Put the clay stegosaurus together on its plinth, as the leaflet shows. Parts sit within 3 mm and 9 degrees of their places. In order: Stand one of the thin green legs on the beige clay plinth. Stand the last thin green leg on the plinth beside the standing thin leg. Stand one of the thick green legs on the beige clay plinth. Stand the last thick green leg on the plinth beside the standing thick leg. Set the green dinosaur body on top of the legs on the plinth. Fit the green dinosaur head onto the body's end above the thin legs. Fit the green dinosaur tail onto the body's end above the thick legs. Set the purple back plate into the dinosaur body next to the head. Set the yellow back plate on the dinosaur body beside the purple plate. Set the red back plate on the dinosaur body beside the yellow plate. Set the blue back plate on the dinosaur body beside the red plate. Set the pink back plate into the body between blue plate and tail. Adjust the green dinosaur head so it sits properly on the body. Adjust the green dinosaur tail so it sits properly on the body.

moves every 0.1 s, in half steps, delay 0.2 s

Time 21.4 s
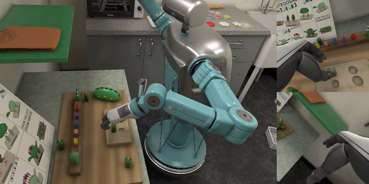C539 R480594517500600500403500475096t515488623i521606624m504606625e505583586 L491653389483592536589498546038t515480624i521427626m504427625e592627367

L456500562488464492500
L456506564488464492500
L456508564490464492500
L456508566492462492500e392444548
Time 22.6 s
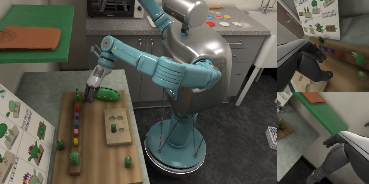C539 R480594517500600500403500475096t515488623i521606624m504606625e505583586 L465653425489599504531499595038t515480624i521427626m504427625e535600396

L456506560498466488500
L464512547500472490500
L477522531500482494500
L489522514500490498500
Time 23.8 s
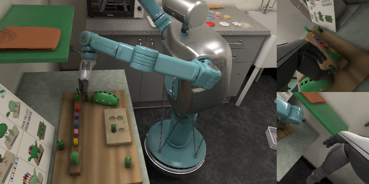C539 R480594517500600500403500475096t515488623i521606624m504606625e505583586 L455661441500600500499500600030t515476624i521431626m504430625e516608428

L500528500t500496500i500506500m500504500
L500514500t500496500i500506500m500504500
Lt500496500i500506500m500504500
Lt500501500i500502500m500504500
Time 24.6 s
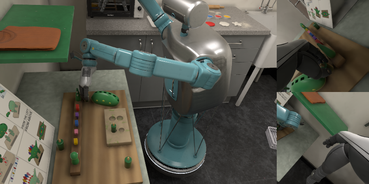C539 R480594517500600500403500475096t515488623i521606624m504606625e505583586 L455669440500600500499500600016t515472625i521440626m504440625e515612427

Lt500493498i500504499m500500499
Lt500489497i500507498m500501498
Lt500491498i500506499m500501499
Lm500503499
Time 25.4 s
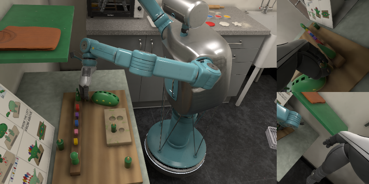C539 R480594517500600500403500475096t515488623i521606624m504606625e505583586 L455668440500600500499500600013t515470624i521442625m504441625e515612427

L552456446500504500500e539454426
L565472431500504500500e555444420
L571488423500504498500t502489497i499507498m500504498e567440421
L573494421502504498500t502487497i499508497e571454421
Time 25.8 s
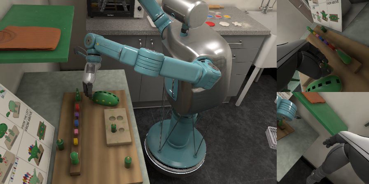C539 R480594517500600500403500475096t515488623i521606624m504606625e505583586 L462659432499600500501500600013t515470624i521442625m504442625e520605418

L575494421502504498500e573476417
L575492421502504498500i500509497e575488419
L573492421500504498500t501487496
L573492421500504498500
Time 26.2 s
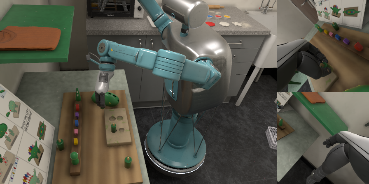C539 R480594517500600500403500475096t515488623i521606624m504606625e505583586 L478657416500600501504499600012t515470624i521442625m504442625e535596400

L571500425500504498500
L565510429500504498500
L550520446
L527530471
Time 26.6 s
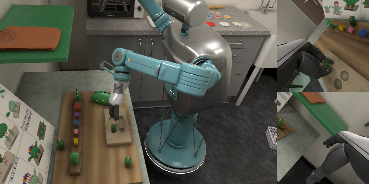C539 R480594517500600500403500475096t515488623i521606624m504606625e505583586 L493656399500600502508498600012t515469624i521442625m504442625e552597384

L508528490500500500500
L500516498t501492498i499506498m501503499
hold
hold
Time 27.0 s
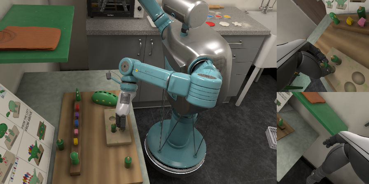C539 R480594517500600500403500475096t515488623i521606624m504606625e505583586 L498662394501600502508498600012t515469624i521442625m504442625e560601378

hold
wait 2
L500500502498500502500
L500502502496500502500
L502502502496500502500
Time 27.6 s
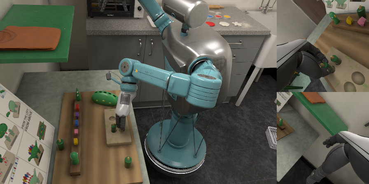C539 R480594517500600500403500475096t515488623i521606624m504606625e505583586 L498662394500600502508498600013t515470624i521442625m505441625e560602378

L502502500498500502500
L500502500498500504500
L500504500
L500506500498500502500
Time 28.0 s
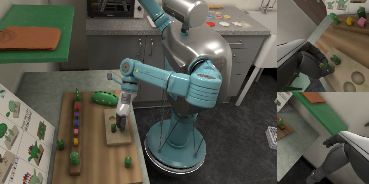C539 R480594517500600500403500475096t515488623i521606624m504606625e505583586 L498662394498600499508501600013t515470624i521442625m505441625e559602378

L500508500
L500510500498500500500
L500512500
L500510500
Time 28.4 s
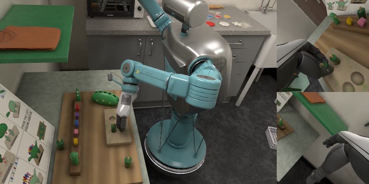C539 R480594517500600500403500475096t515488623i521606624m504606625e505583586 L498663394497600498508502600013t515470624i521442625m505441625e559602378

L500506500
hold
hold
L500502500t501496499i500503499m500502499
Lt500501500i500501500m500501500
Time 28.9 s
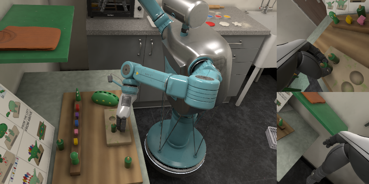C539 R480594517500600500403500475096t515488623i521606624m504606625e505583586 L498665394497600497508503600013t515470624i521442625m505442625e559603378

Li500499500m500499500
Lt500501500i500498500m500498500
Lt500502500i500497500m500497500
Lt500503500i500497500m500497500
Lt500508500i500490500m500490500
Lt500511500i500486500m500486500
Lt500507500
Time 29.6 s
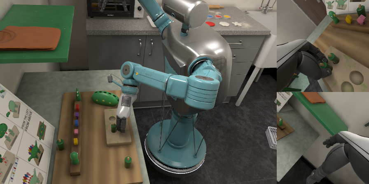C539 R480594517500600500403500475096t515488623i521606624m504606625e505583586 L498665394497600498508503600019t515473624i521439626m504439625e559603378

hold
hold
hold
L500492500
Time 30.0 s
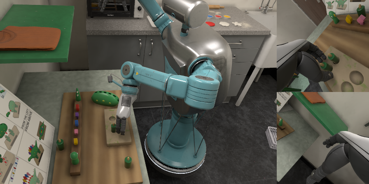C539 R480594517500600500403500475096t515488623i521606624m504606625e505583586 L498665394497600498508503600042t515482624i521425626m504425625e559603378

L500478502
L504462492500502500500
L507448476500504500500
L512454450502506498500
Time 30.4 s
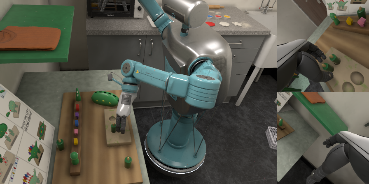C539 R480594517500600500403500475096t515488623i521606624m504606625e505583586 L498663394497600498508503600042t515482624i521425626m504425625e559602378

L517476423502510498500
L520496405502512498500
L520502399500514498500
L520500401500514498500e557554476
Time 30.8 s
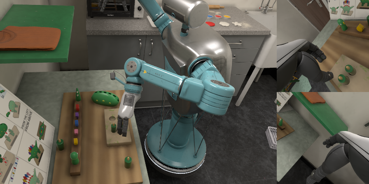C539 R480594517500600500403500475096t515488623i521606624m504606625e505583586 L501655382498600499514501599042t515482624i521425626m504425625e568604374

L519500407500512498500e549556480
L517508427500510498500e538540489
L510518456
L503518482
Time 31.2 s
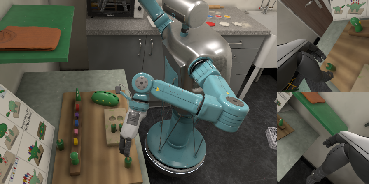C539 R480594517500600500403500475096t515488623i521606624m504606625e505583586 L505655361500600500523500597042t515482624i521425626m504425625e581615368

hold
L500504500
hold
hold
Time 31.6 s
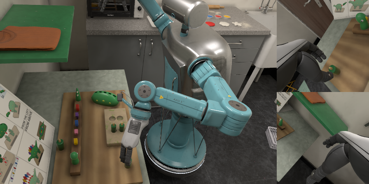C539 R480594517500600500403500475096t515488623i521606624m504606625e505583586 L506658357500600500525500597042t515482624i521425626m504425625e584618367

L500510500t500496500i500503500m500503500
L500520500t500494500i500506500m500505500
L500536500m500505500
L500544502500502500500t500495500i500506500m500505500
L500540502t500496500i500506500m500505500
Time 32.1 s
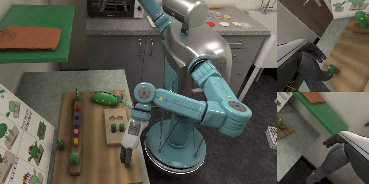C539 R480594517500600500403500475096t515488623i521606624m504606625e505583586 L506660357500600500525500597037t515479625i521428626m504427625e584619367

L500528500t500496500i500506500m500505500
L500514500t500495500i500506500m500505500
Lt500495500i500506500m500505500
Lt499500500i500501500m500505500
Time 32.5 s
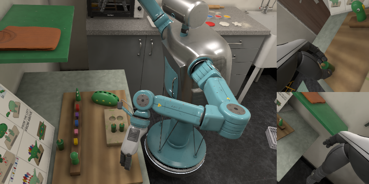C539 R480594517500600500403500475096t515488623i521606624m504606625e505583586 L506668358500600500525500597024t515474625i521435626m504433625e585621367

Lt500501500m500503500
Lt500493498i500506498m500501499
Lt501487497i499509498m500501499
hold
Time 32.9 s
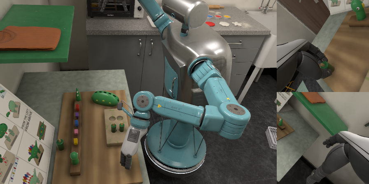C539 R480594517500600500403500475096t515488623i521606624m504606625e505583586 L506669358500600500526500597021t515474625i521437626m504438626e585622367

Lm500502499
Li500508497
L500492500m500503498
L500478500m500503499
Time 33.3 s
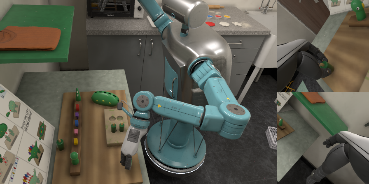C539 R480594517500600500403500475096t515488623i521606624m504606625e505583586 L506669358500600500526500597019t515472625i521438626m504437625e585622367

L495460514t502488497
L485446537500502500500
L478440559i499508498e466460509
L473444573502504498500e458450514
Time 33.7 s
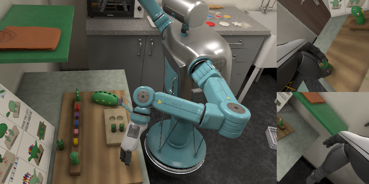C539 R480594517500600500403500475096t515488623i521606624m504606625e505583586 L505663360500600500526500597019t515472625i522438626m504437625e584620367

L469454583502504498500t501487497i499509498e447452518
L467462587500506500500i499510497e443456522
L465474591500506500500e441458526
L465486593502506500500e437458532
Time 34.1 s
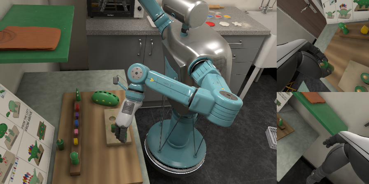C539 R480594517500600500403500475096t515488623i521606624m504606625e505583586 L500652376500600500528500596018t515471625i521438626m504437625e575611370

L466500595t502487496m500504498
L465514593502504500500t502486496
L467530585500506500500
L473546571i499511496
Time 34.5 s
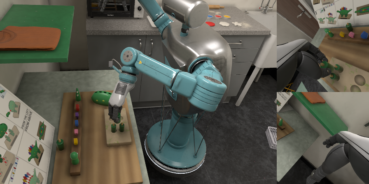C539 R480594517500600500403500475096t515488623i521606624m504606625e505583586 L492650396500600500532499595018t515471624i521438626m504438625e562603376

L482548549502504500500e459504522
L491544524502502500500e478508509
L498530506e492506502
L500514500e498502500
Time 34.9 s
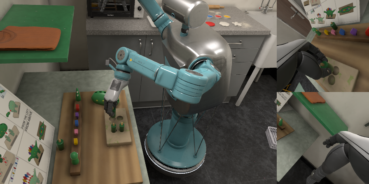C539 R480594517500600500403500475096t515488623i521606624m504606625e505583586 L487659409501600501535499594018t515471624i521438626m504438625e550602383

Le500500500
hold
hold
hold
hold
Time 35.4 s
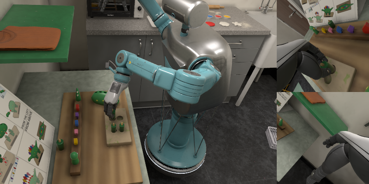C539 R480594517500600500403500475096t515488623i521606624m504606625e505583586 L487662409501600501535499594018t515471624i521438626m504438625e549603383

L502500500500500502500
L502502500498500504500
L500502500498500504500
L500502498498500504500
hold
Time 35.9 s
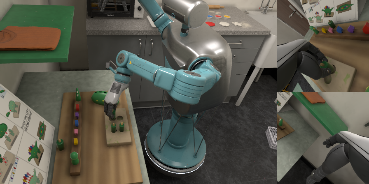C539 R480594517500600500403500475096t515488623i521606624m504606625e505583586 L488662409499600500535500594018t515471624i521438626m504438625e549603383

L502502500500500504500
L502502500500500504500
L500504500
L500506500498500502500
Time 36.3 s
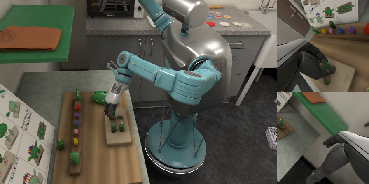C539 R480594517500600500403500475096t515488623i521606624m504606625e505583586 L487662409497600500535501594018t515471624i521438626m504438625e550603382

L500508500
L500510500
L500512500
L500500500
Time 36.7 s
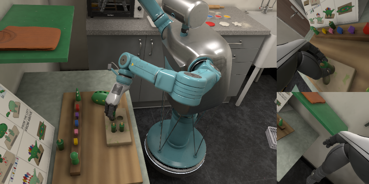C539 R480594517500600500403500475096t515488623i521606624m504606625e505583586 L487663409495600499535503594018t515471624i521439626m504438625e550604382

hold
hold
hold
hold
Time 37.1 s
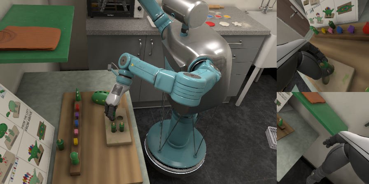C539 R480594517500600500403500475096t515488623i521606624m504606625e505583586 L487664409495600499535503594018t515472624i521439626m504438625e549604382

hold
hold
L500496500
L500494500
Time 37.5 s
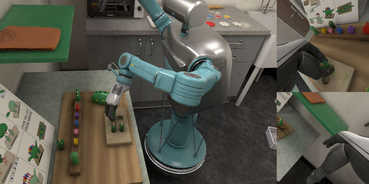C539 R480594517500600500403500475096t515488623i521606624m504606625e505583586 L488664409495600499535503594018t515472624i521439626m504438625e549604382

hold
L500502500
L500506500
L500510500
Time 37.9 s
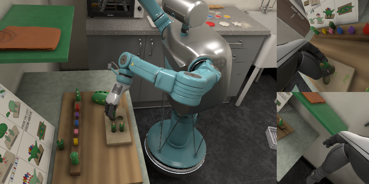C539 R480594517500600500403500475096t515488623i521606624m504606625e505583586 L487663409495600499535503594018t515472624i521439626m504438625e550604382

L500510500
L500510500
L500508500
hold
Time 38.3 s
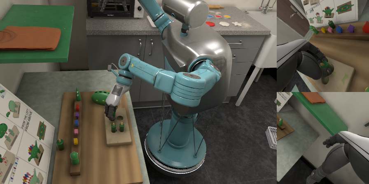C539 R480594517500600500403500475096t515488623i521606624m504606625e505583586 L487665409495600499535503594018t515472624i521439626m504438625e549605382

L500500500i500510497m500502500
hold
hold
hold
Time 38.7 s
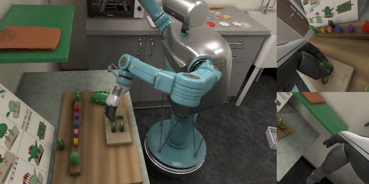C539 R480594517500600500403500475096t515488623i521606624m504606625e505583586 L487665409495600499535503594018t515471624i521439626m504438625e549605382

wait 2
Lt501489497i499508497
Lt500496499i500503499m500501500
Lt500501500i500499500m500499500
Lt500501500i500499500
Lt500502500i500498500m500498500
Lt500502500i500498500m500497500
Lt500505500i500494500m500494500
Lt500509500i500489500m500490500
Lt500507500m500491500
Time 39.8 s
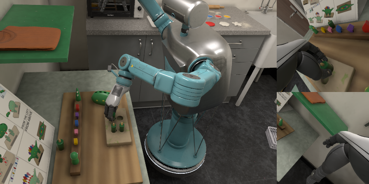C539 R480594517500600500403500475096t515488623i521606624m504606625e505583586 L487665409495600499535503594023t515474624i522436626m504435626e549605382

hold
hold
Li499499500
L500498500
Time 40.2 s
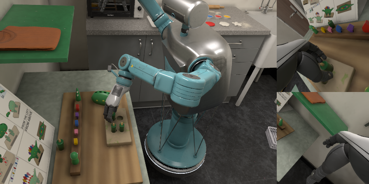C539 R480594517500600500403500475096t515488623i521606624m504606625e505583586 L487665409495600499535503594042t515482624i522425626m504425626e549605382

L502484500
L500466498
L483454485498502500500
L461452467496504502500
L436468450494506500500
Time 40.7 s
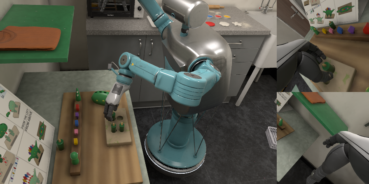C539 R480594517500600500403500475096t515488623i521606624m504606625e505583586 L488662409495600499535503594042t515482624i521425626m504425626e550604382

L420488437492508500500e478502513
L413502429490510502500e474508513
L411502427490510502500e471510515
L411502429490510502500
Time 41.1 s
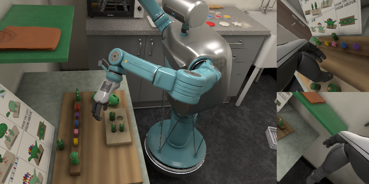C539 R480594517500600500403500475096t515488623i521606624m504606625e505583586 L478655401495600496538505592042t515482624i521425626m504425626e548603383

L411502429490508502500
L413506429490508502500
L417506433490508504500
L440512452492508504500
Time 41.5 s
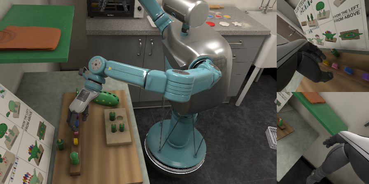C539 R480594517500600500403500475096t515488623i521606624m504606625e506583586 L457655384494599490544512589042t515482624i521425626m504425626e541606387

L465520473
L484518489
hold
hold
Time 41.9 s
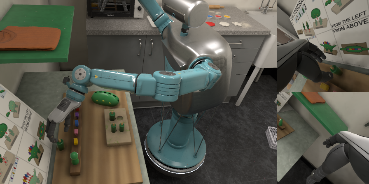C539 R480594517500600500403500475096t515488623i521606624m504606625e505583586 L444658374492599485548517586042t515482624i521425626m504425626e533611392

hold
hold
L500510500t500494500i500507500m500506500e502498500
L500522500e502500500
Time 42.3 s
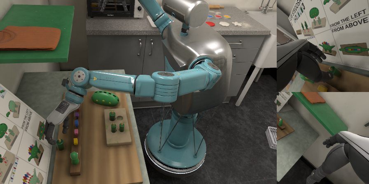C539 R480594517500600500403500475096t515488623i521606624m504606625e506583586 L443659373492599485548517586042t515482624i521425626m504425626e533612393

L500536500i500507500m500506500
L502544500t500495500i500508500m500506500
L502540500t500496500i500507500m500506500
L500528500t500495500i500508500m500506500
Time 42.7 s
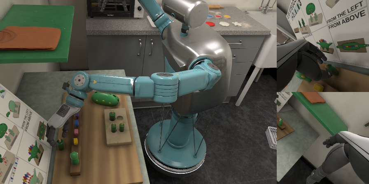C539 R480594517500600500403500475096t515488623i521606624m504606625e505583586 L443664373491598485549517586030t515477625i521432626m504431626e533613392

L500514500t500495500i500508499m500506500
L500506500t501500500i500502499m500506500
Lm500506500
Lt501494498i500506498m500501499
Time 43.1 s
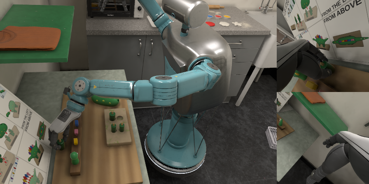C539 R480594517500600500403500475096t515488623i521606624m504606625e505583586 L443669373491598485548517586020t515474625i521438627m504438626e532615392

Lt500488497i500509498m500501498
Lt501484496i499512497m500502498
Lt501487497i499510497
Lt501487497
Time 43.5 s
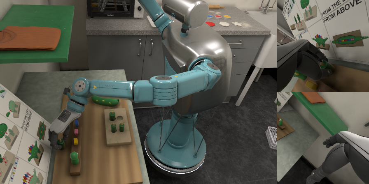C539 R480594517500600500403500475096t515488623i521606624m504606625e505583586 L443669373491599485548517586019t515473624i522439626m504439625e532616392

Li499510497m501503499
L500492500t501486497
L500476500
L508452504i500511497
L522430511500496500500
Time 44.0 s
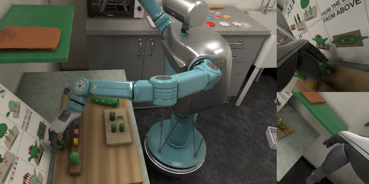C539 R480594517500600500403500475096t515488623i521606624m504606625e505583586 L443669373492599485549517586018t514473624i521439626m504440625e532615392

L545430524500492500500t502485496i499511496e532454487
Re500500500 L569450537500488500500i498511496m500504498e543456478
L586472547502486498500e545468474
L592486553504484498500e543476476
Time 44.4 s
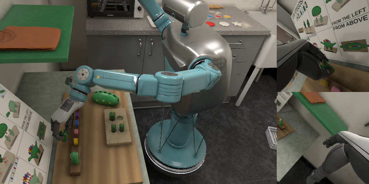C539 R480594517500600500403500475096t515488623i521606624m504606625e505583586 L448656376492598485546517587018t514473625i522440626m504439625e536609390

L592490557504482498500e537478483
L590494557504482496500e530480489
L590492559504480496500
L588494563504478498500
